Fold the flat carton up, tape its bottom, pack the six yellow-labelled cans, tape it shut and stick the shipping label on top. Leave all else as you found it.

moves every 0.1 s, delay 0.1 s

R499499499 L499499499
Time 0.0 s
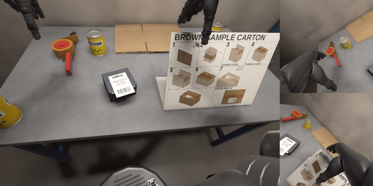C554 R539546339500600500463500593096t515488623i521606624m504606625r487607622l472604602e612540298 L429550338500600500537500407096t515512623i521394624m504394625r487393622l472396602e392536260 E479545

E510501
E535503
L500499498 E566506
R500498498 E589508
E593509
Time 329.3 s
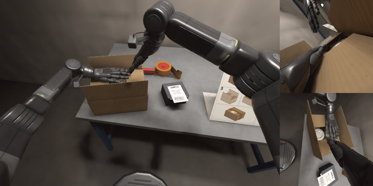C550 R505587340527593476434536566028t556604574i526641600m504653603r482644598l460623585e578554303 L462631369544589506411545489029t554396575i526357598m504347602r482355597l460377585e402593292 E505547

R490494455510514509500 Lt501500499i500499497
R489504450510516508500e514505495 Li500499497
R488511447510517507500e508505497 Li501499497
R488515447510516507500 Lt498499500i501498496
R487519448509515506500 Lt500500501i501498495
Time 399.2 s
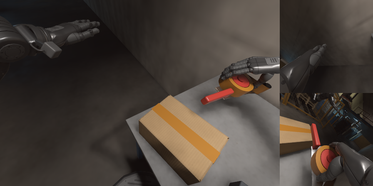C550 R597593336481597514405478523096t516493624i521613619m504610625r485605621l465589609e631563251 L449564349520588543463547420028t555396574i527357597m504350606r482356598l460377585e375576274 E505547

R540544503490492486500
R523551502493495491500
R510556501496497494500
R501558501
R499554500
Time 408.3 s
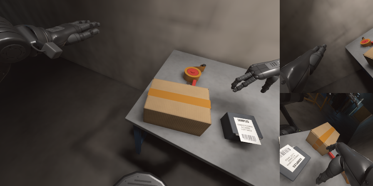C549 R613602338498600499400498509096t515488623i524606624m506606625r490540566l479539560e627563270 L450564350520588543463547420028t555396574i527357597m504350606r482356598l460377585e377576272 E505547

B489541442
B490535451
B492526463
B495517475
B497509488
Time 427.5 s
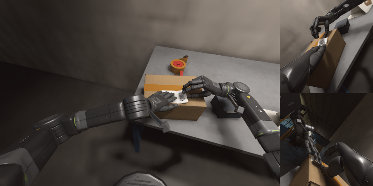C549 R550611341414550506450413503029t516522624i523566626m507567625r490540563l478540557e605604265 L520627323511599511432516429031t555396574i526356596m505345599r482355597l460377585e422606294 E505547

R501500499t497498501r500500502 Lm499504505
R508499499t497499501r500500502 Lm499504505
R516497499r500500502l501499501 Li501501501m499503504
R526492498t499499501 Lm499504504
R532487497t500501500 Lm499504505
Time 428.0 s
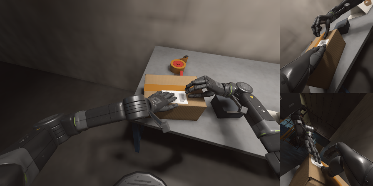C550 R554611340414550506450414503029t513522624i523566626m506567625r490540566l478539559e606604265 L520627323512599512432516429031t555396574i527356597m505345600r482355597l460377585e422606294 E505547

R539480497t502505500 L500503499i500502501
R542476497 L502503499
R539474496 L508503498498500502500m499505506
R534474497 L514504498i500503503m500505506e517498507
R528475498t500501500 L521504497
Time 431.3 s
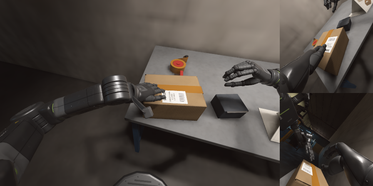C550 R585589338414550506450413503024t515527624i523566626m506567625r490540566l479539560e616588266 L502608324504600504431505428025t555396574i527357598m501355610r482354596l460377585e410592299 E505547

R511478498 L467447501494500506500m503492492r500501501
R512476498 L466446501494500506500
R512477498 L465447502493500506500
R511477498 L465447502494500506500e487455508
R508482498 L472458501495500505500e486457504
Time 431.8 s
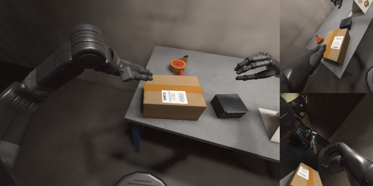C550 R591579337414550506450413503024t515527624i523566626m506567625r490540566l479539560e617584267 L487585324495600495431493428030t555396574i527357597m504347602r482355597l460377585e406579303 E505547

R504490498 L484476500e490472501
R501496499 L495492499
hold
hold
hold
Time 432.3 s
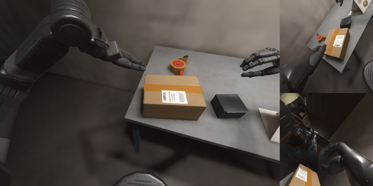C550 R593576337414550506450413503024t515527624i523566626m506567625r490540566l479539560e618582268 L482577325492599491431488428030t555396574i527357597m504347602r482355597l460377585e402567304 E505547

hold
L498499498
R499498498 L498499497
hold
hold
hold
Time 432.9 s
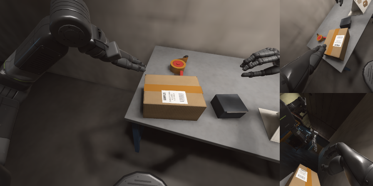C550 R593576337414550506450413503024t515527624i523566626m506567625r490540566l479539560e618582267 L482577324492599491431488428030t555396574i527357597m504347602r482355597l460377585e402567304 E505547

hold
hold
hold
hold
hold
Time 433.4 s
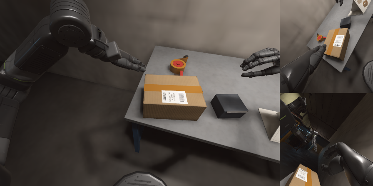C550 R593576337414550506450413503024t515527624i523566626m506567625r490540566l479539560e618582267 L482577324492599491431488428030t555396574i527357597m504347602r482355597l460377585e402567304 E505547

hold
hold
hold
hold
hold
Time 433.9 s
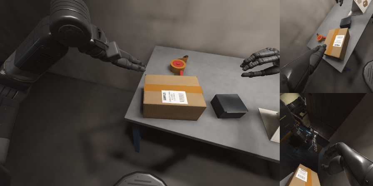C550 R593576337414550506450413503024t515527624i523566626m506567625r490540566l479539560e618582267 L482577324492599491431488428030t555396574i527357597m504347602r482355597l460377585e402567304 E505547

done
